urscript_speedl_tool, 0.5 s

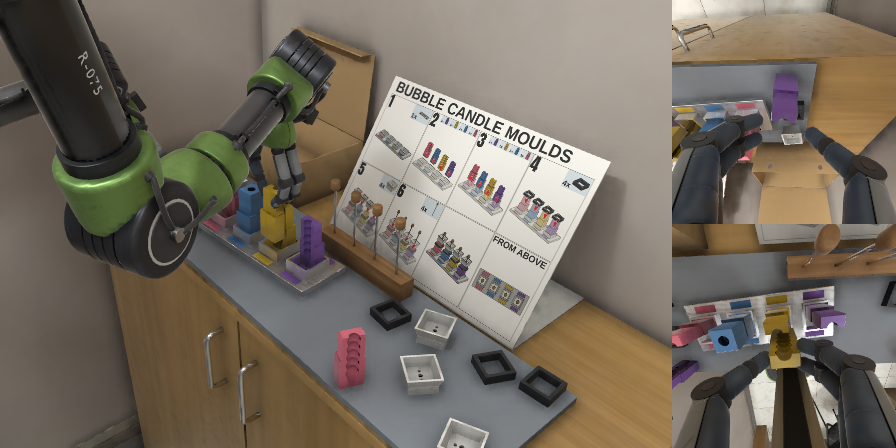R -86 530 920, 1 100 -1, 68 -1 -73, 26, tips 0 -21 145, 12 22 146, -12 21 146. L -299 549 1039, 35 91 23, -55 0 83, 46, tips 0 32 146, 12 -31 146, -12 -31 146. Base. Camera 678, 2 54 84, 100 -3 0

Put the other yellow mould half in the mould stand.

speedl(in_tool([0.000, -0.002, 0.012, 0.01, 0.00, -0.01]), a=5) # right
rq_move(234) # right
set_thumb([0.000, -0.002, 0.000]) # right
set_index([0.000, 0.002, 0.000]) # right
set_middle([0.000, 0.002, 0.000]) # right
speedl(in_tool([0.000, 0.000, -0.001, 0.00, 0.00, 0.00]), a=5) # left
rq_move(163) # left
set_thumb([0.000, 0.000, 0.000]) # left
set_index([0.000, 0.000, 0.000]) # left
set_middle([0.000, 0.000, 0.000]) # left
set_base([0.000, 0.000, 0.000])
